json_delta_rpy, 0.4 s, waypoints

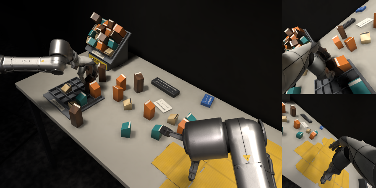R 523 -379 264, 0 0 -100, 100 0 0, 104, tips 9 -10 133, 25 112 135, 6 113 135, -11 113 131. L 724 283 102, 3 -1 -100, -99 11 -3, 37, tips 14 -22 134, 26 -76 135, 7 -76 136, -11 -47 60. Base. Camera 97 -459 830, 63 43 -65, 60 -80 5

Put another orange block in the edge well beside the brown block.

{"right": {"position": {"x": -0.2, "y": 0.4, "z": 0.3}, "rotation": {"roll": 0.0, "pitch": -0.1, "yaw": 0.0}, "middle": {"middle_x": 0.1, "middle_y": 0.0, "middle_z": 0.0}}, "left": {"position": {"x": 20.8, "y": -41.5, "z": 29.2}, "rotation": {"roll": -0.2, "pitch": 0.5, "yaw": 0.2}, "grip": 0.51, "thumb": {"thumb_x": -0.9, "thumb_y": 6.6, "thumb_z": 0.0}, "index": {"index_x": 0.0, "index_y": -9.7, "index_z": 0.0}, "middle": {"middle_x": 0.0, "middle_y": -9.2, "middle_z": 0.0}, "ring": {"ring_x": 0.1, "ring_y": 3.3, "ring_z": 9.1}}}
